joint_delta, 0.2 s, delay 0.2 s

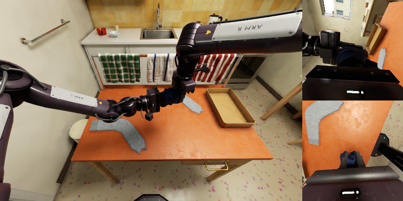R joints 129 20 -131 90 -65 36 -133, 537 -134 1108, 0 0 -100, -95 -31 0, 21. L joints 103 26 -141 102 46 0 -173, 527 -102 1129, 32 -95 0, -7 -2 -100, 9. Torso joints 793. Base. Head 0 46. Camera 138 0 1505, 69 0 -72, 0 -100 0

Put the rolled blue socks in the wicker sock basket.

R499497498497499500498497 L516503473511521501502501 B500500500
